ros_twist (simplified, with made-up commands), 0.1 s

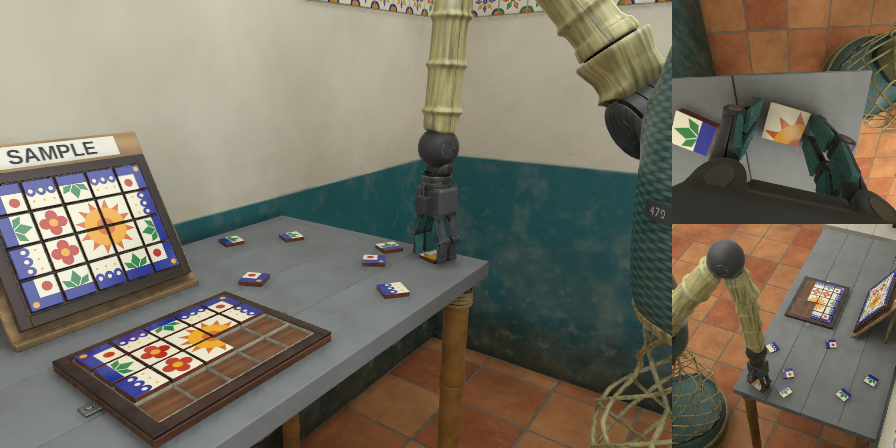R 407 -412 22, -1 0 -100, -45 89 0, 64. Base. Camera 722 671 410, -8 -96 -28, -100 9 -1

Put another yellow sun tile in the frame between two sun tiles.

twist: {linear: {x: 0.004, y: 0.002, z: -0.001}, angular: {x: 0.00, y: 0.00, z: 0.00}}
gripper: {position: 0.042}
cmd_vel: {linear: {x: 0.000, y: 0.000}, angular: {z: 0.00}}
